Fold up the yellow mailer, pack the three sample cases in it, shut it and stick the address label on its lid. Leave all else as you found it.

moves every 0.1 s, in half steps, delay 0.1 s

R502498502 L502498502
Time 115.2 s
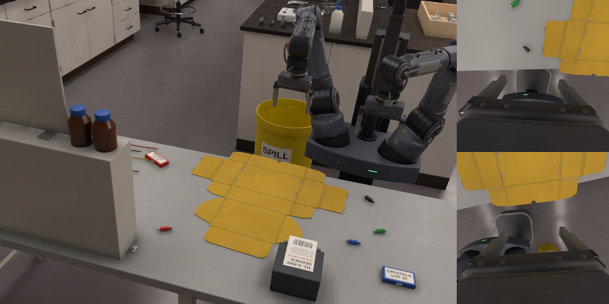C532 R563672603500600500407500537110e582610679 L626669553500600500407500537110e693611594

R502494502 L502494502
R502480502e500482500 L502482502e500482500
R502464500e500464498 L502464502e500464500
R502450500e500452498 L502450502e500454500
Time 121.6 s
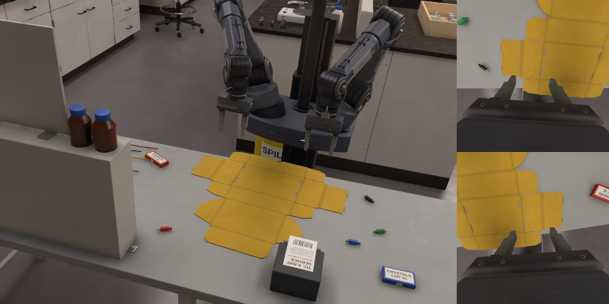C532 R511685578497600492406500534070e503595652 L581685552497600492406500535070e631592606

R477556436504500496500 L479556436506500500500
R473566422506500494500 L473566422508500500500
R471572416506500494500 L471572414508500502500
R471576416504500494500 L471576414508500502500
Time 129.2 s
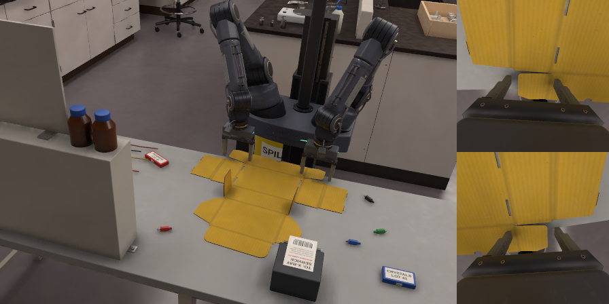C532 R520722595504600499407504535090e501602641 L586722570496600501407496535090e624599597

R526456492 L476458510500500502500
R530442490498500494500 L470442514502500506500
R540444486496500490500 L462444516504500510500
R550452482494500484500 L452450520506500516500
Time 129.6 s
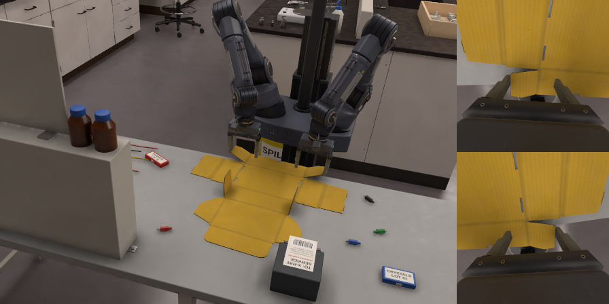C532 R525713593506600498407506535091e502598646 L581713572495600502406494535091e627595602

R552462482492500480460 L450462520506500520460
R540482486490500474460 L462482516510500526460
R528502490488500466460 L472504512512502534460
R530520490486500464500 L470520514514500538500
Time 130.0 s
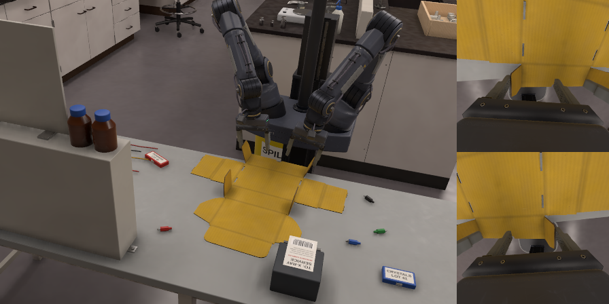C532 R534707590521597492409522534090e498599649 L572707576479598508409478534090e633596600

R540528486486500466500 L460528518514500534500
R542538486488500472461 L460536516510500528461
R532544488492500480500 L470542514506500520500
R520536496496500490500 L484536510504500510500
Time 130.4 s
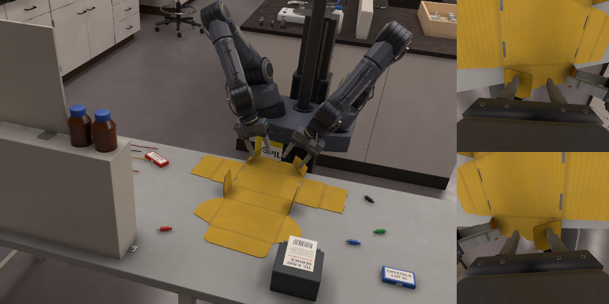C532 R542714587542590485416544531043e489608644 L565714578459590515416456532043e636603590

R508516502498500496505 L496516506502500504505
R488456508500500502500 L512456496498500498500
R470404516504500508540 L530404492496500492540
R452386526510500526540 L552386488490500476540
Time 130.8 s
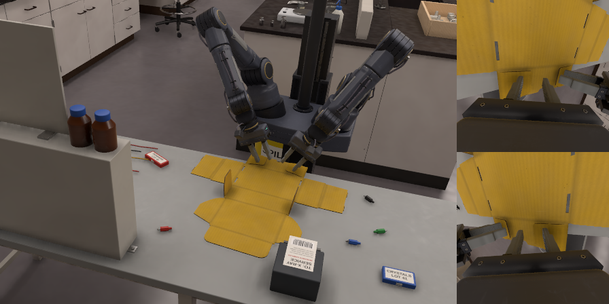C532 R541712587543589484417546531052e490604650 L565712578457589516417455531047e639600596

R446408532516500538531e551442562 L564410487486500462536
R454440522514500536500 L550442486488500464500
R470468514508500524500 L530468490492500476500
R486488506504500512500 L514488496496500488500
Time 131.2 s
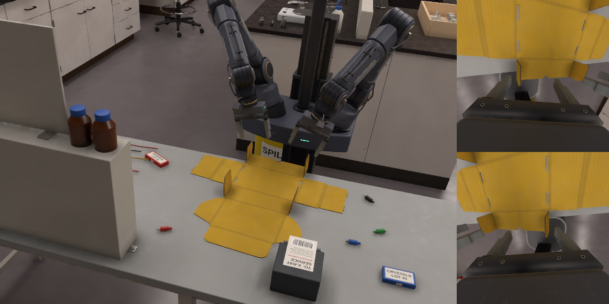C532 R532695592522597492409524534090e498595660 L575695576477597509409476534090e640592609

hold
L502498502
hold
R502500500500496500510 L502498502500502500518
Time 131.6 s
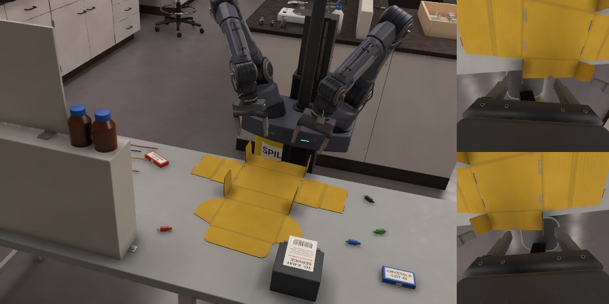C532 R531694592519598493408521534090e499595660 L577694575481598507408479534090e640591609

R502502488492480500500 L504500502496520498500
R502504470484458500500 L506504502492542496500
R502506452476434500500 L506508502486566494500
R503510440470414500500 L508508502484582492500
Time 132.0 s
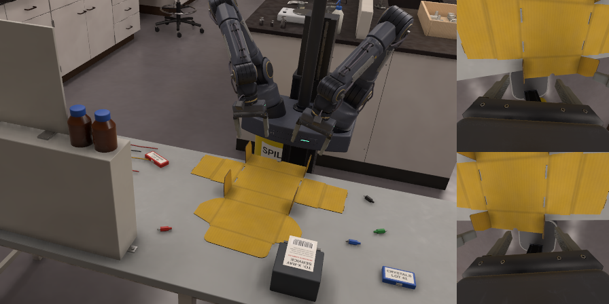C532 R531695588521597490404522514100e496597656 L577695575484598507417482552108e639592608

R505510436466406500500 L510508504482592492500
R505510436466404500500 L512508502482594492500
R505508436466404502500 L512508502482592492500
R507514436464404502500 L510510500482592492500
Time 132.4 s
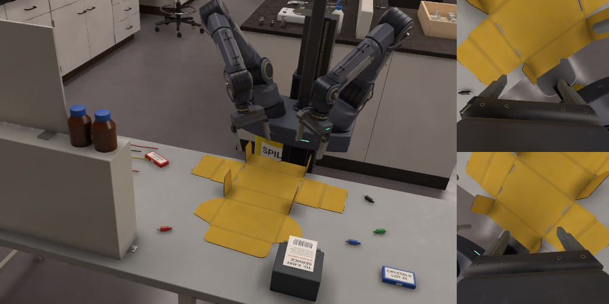C532 R532697575530594485418518446100e487608647 L579697575493600502466495594108e639593606

R509534442466412500500e453582446 L508516500482590492500
R510562450472426500500e459592440 L508530500484586492500
R512598468482454500500 L504570500488560494500
R514618486 L502600500494530498497
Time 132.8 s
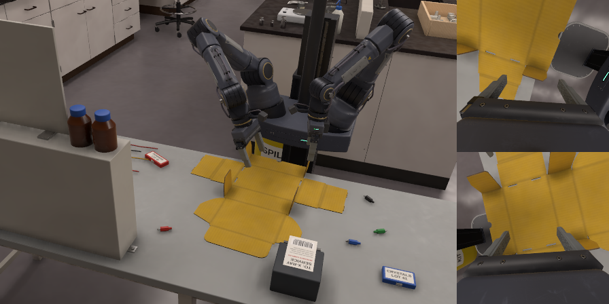C532 R533706563539591485461502408100e479625636 L581702575497600493527507596108e637595603

R510598498498496500500 L496574488498510500500
R506554500 L490516472498502500487
R502524504 L488468466
L488448464500500500477
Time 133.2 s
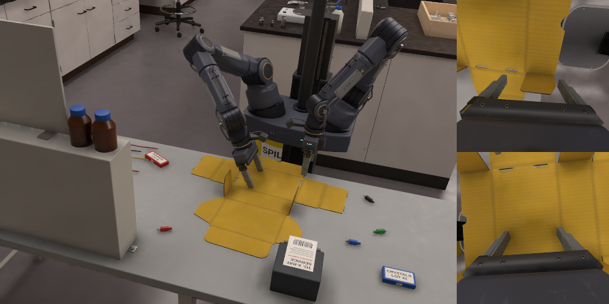C532 R535721561541590485465500406099e479631631 L580713572498600492535508593097e633598596

R502524506502500502500 L482446450
L476456454498498502468
L464464508490498504500
L451474570484500506500
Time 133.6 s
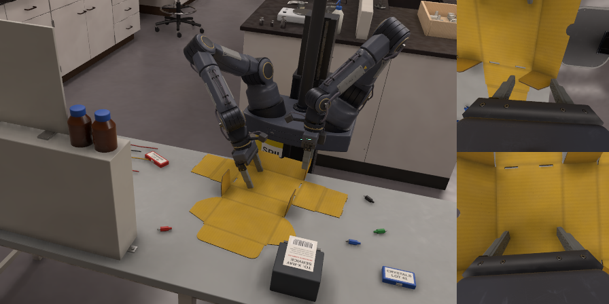C532 R534721561540590485464500407100e479631631 L576703565498600492534508594059e634597598

L449504610482500508500e470476540
L455538612482500508500
L463578586484500508500
L470596554484500506500
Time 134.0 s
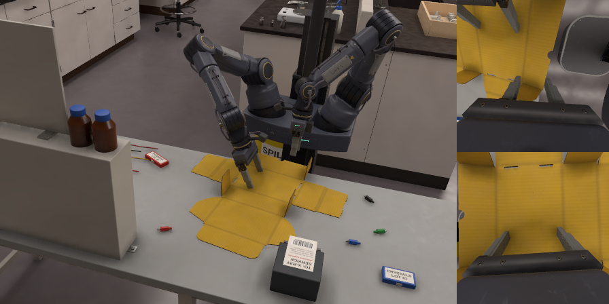C532 R534721561540590485464500407100e479631631 L567705582493598481534520592050e627594603

L476568506484500506500
L480516468484500508500
L484472454494498504500
L488452458506498498500
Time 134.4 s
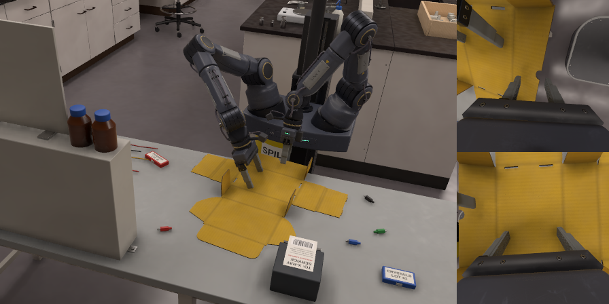C532 R534721561540590485464500407100e479631631 L561717585489594469533533588051e611596604

L482450448520498492500
L481460438530500488469
L486484454536500488500
L496504480534500488460
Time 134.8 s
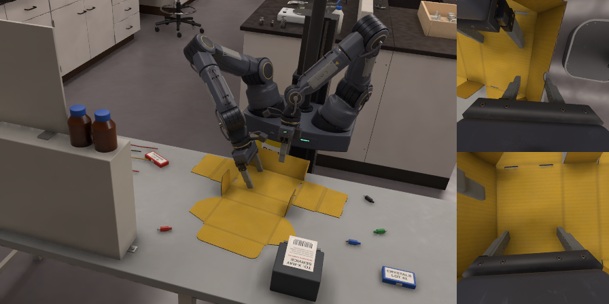C532 R534721561540590485464500407100e479631631 L558709575495599485534516593051e619601594

L502514502524500492460
L502512508512500496460
L502506506504500500468
hold
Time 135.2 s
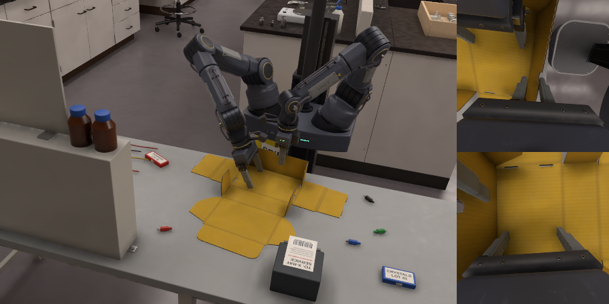C532 R534721561540590485464500407100e479631631 L558711576501600500535500594011e618605590

hold
hold
hold
L502504502506502498500
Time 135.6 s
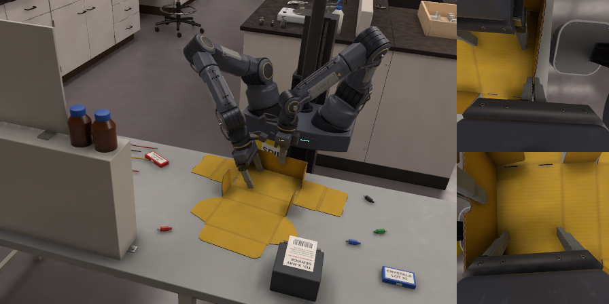C532 R535721561540590485465500406100e479631631 L557711575499600498537503593003e618605590

R500518502502502502510 L498506496506506498500
R486496494510506510500 L498510496
R468470480518512520500 L500514498502502500500
R448460460526510530500
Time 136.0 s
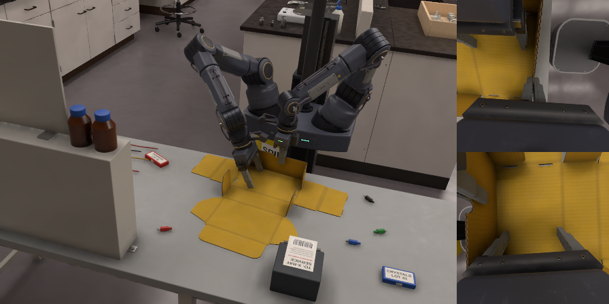C532 R533720561536593488464502407100e482629629 L557711574500600500539500592003e618606589

R439464443528504536500
R439480429526498538500
R441486429518496534500
R432490463510498524500
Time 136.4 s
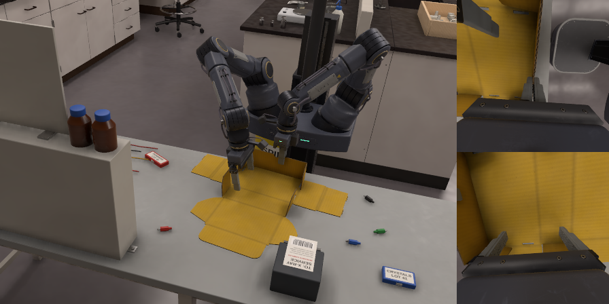C532 R521714548513599505460510409110e496632616 L557711574500600500540500592003e618606589

R422492501504500514500
R450490532
R488486540500500502492
R512472536e488472526
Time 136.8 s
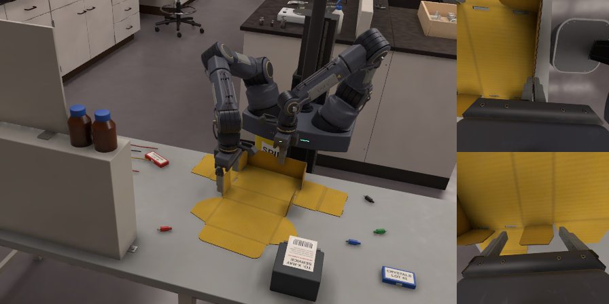C532 R509713549504600508460509409110e494630618 L557711574500600500540500592003e618606589

R512460530500500500482
R516460534
R522466542504500500488
R524478548
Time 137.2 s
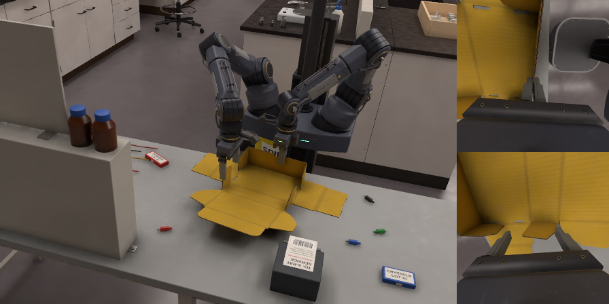C532 R511705554503600506460507409086e493622625 L557711574500600500541500591003e618606589

R526486550504500498489
R526498550
R528510552502500498493
R526520548496500502500
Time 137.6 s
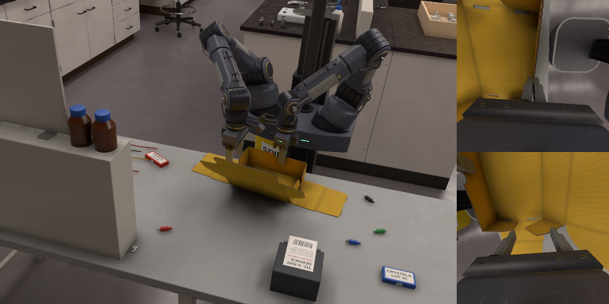C532 R515701563503600506459507409066e492616631 L557711574500600500541500591003e618606589

R520526540490500504500
R512524526492500504500
hold
hold
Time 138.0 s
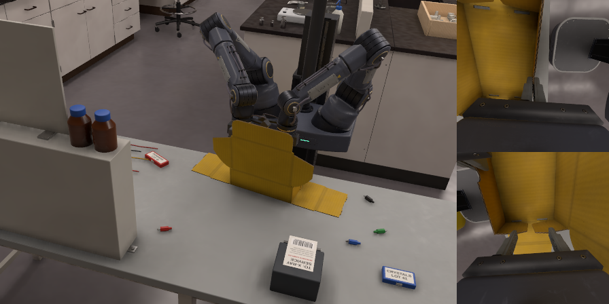C532 R519704570499600499459499409065e493612636 L557711574500600500541500591003e618606589

hold
R500516502 L500508500500498500528
R500520502 L500500502
R500524500
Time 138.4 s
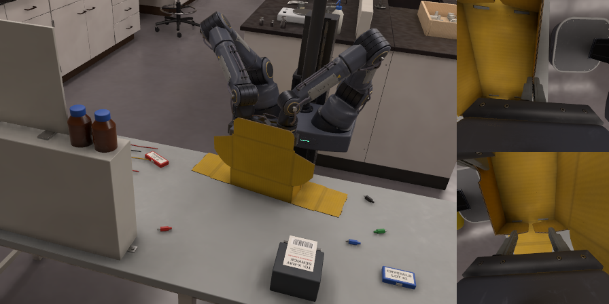C532 R519704570499600499459499409065e493611636 L557711574500600500541500591008e618606589

R500526500 L502490500500496500532
L512450494500492502500
L520412486498482506500
L524428478496460512500
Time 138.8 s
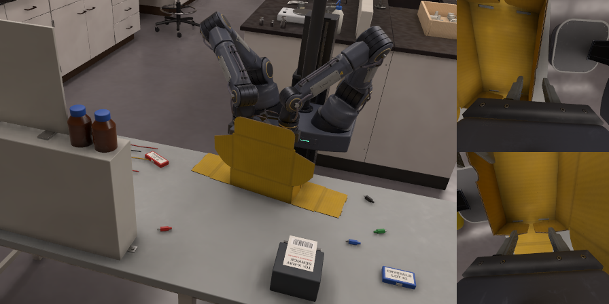C532 R519704570499600499459499409064e493612636 L559702573499600499535501594040e623602593

L522468472494438516500
L522494470494426518500
L520496468494424520500
L522496468492426520500
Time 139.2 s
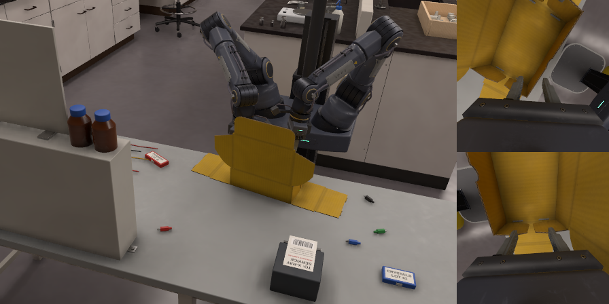C532 R519704570499600499459499409064e493612635 L563697567488599491487507599040e630597599

L522494468492426518500
L522494468492426520500
L522494466494426520500
L524494466494426520500
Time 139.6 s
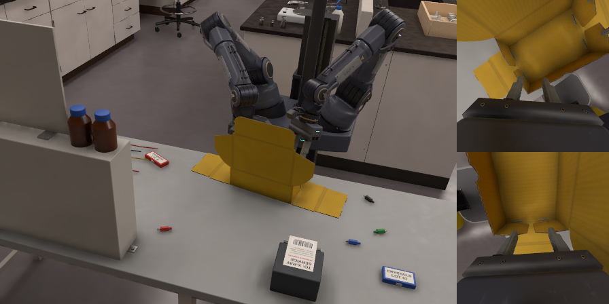C532 R519704570499600499459499409064e493612635 L568696560482596478437506578040e632593605

L522500466494428518490
L514532462494442514500
L502566458496460510500
L492590458498480506500
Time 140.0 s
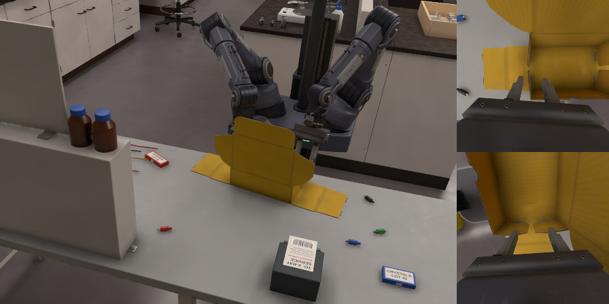C532 R519704570499600499459499409064e493612635 L571703552484593467411501545030e625593605

L486590464
L488568474
L494538486500500500470
L498514494
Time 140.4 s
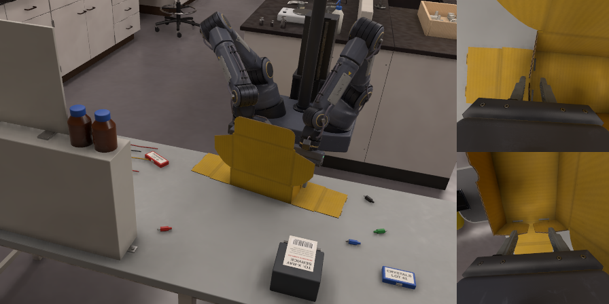C532 R519704570499600499459499409064e493612636 L569717546484593466410500543016e614600598

hold
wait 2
L500500500
R498520502502502496492
R492490510498518492500
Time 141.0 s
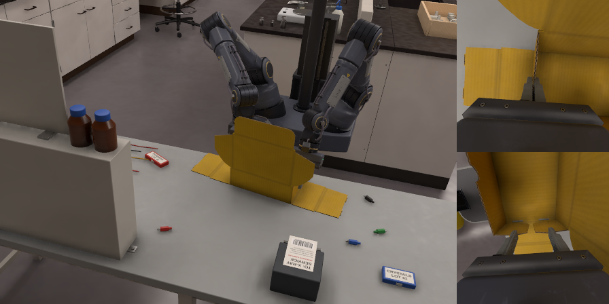C532 R519704570499600499459499409064e493612636 L569717546484593466410500543002e613600597

R482462518494538486500
R474456518488556480500
R468472516484566474500
R462488512482570472500
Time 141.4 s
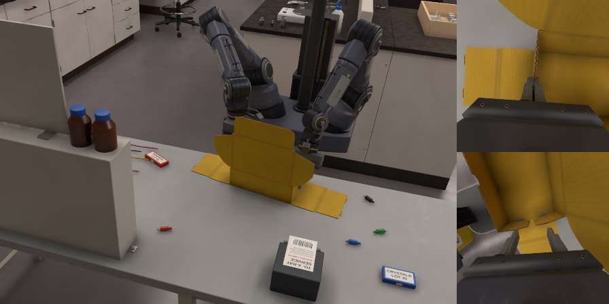C532 R514698572509599492434499425056e489606648 L569717546484593466410500543002e613600598

R460492510482570474500
R458492510482570474500e485484558
R458490510482570474500e489486556 Le500502496
R458490510482570474500
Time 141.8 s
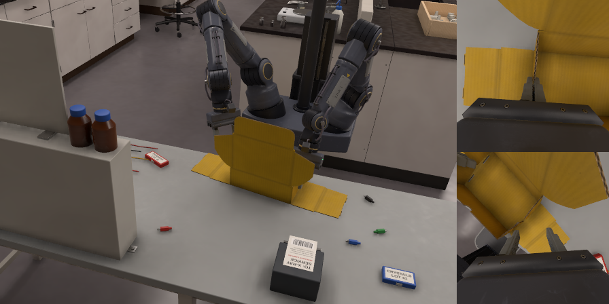C532 R506697574518594472406508466056e487602660 L569717546484593466410500543002e613600597

R458492510482570474500
R456492510482570474500
R452492512482568474500
R436500521482564470500
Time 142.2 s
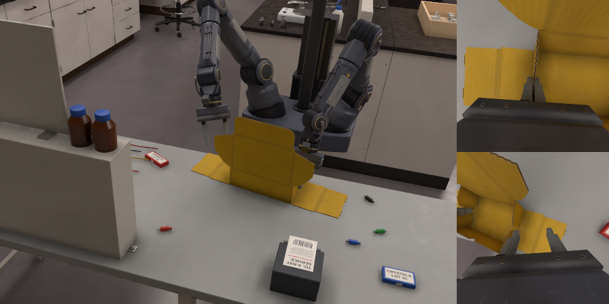C532 R498695576517587453403523508056e488600668 L569717546484593466410500543002e613600597

R422512529482554466500
R416524537484530466500
R418528537486512468500
R440522529488502478500
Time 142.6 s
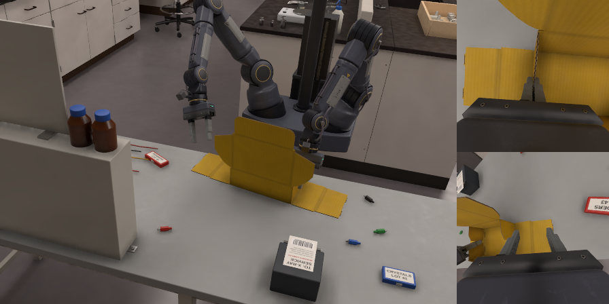C532 R480698582518576437421549537056e477607682 L569717546484593466410500543002e613600597

R466512518492500488500
R488504508
hold
hold
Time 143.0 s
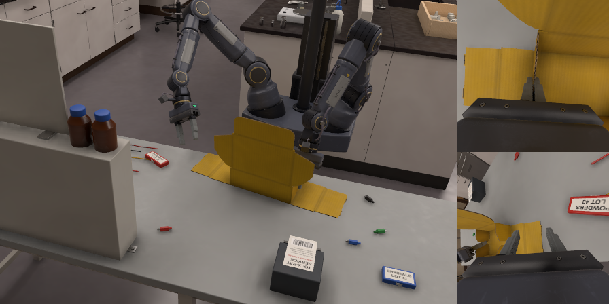C532 R474700585523571433426557535056e473612686 L568717546484593466410500543002e613600597

hold
hold
R504500502
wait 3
L504500502504500508500
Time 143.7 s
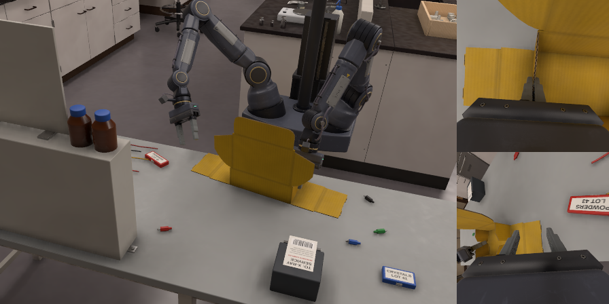C532 R474701585523571434426557535056e473612686 L568717546484593466410500543002e613600597

L504500500508500518500
L508502500514500528500
L508502498516500534500
L508502498516500534500
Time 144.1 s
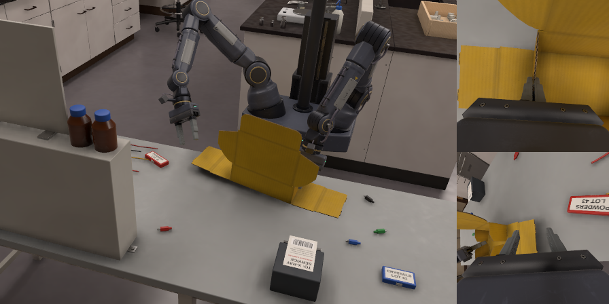C532 R474701585523571434426557535056e473612686 L569717546472592472410485542002e628603591

R506498498 L508502498514500530500
R524496486 L506500498510500520500
R542490474
R550468470500500500500 L500500500
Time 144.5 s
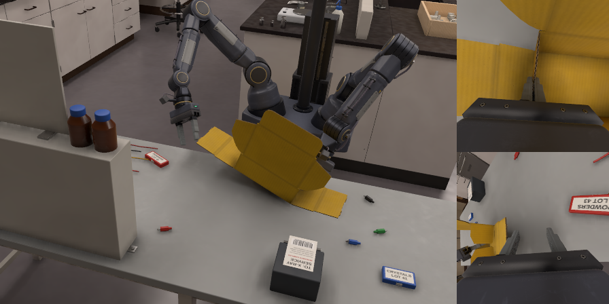C532 R477700583523571434426557535056e474611683 L570717545456588480415467540002e642609586

R550446476
R552440478 L500500502500500502500
R554446478
R560460473
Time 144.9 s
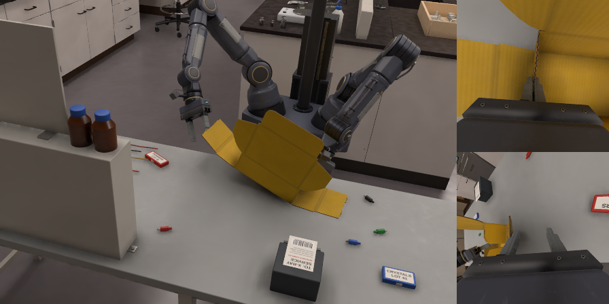C532 R487690578523571434426557535056e482603681 L570717545457588479414467540002e641608586

R568476471
R572496469
R574510469500498500500
R564520473500498498500 L498502504500500502500
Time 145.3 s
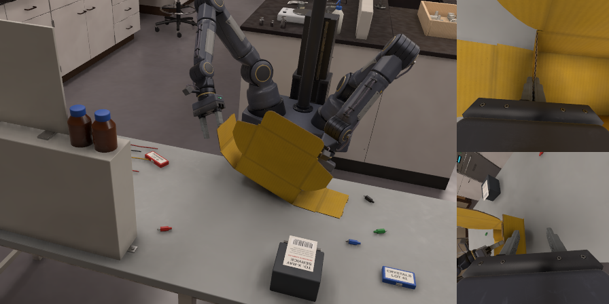C532 R500686571523571434426557535056e486600674 L570717545457588479414467540002e641608586

R556522479498500498500 L498502504500500498500
R552508478498500498500 L496502504498500492500
R552494478500500500500 L494502506494502488500
R542502480504500506500 L496502504492500482500
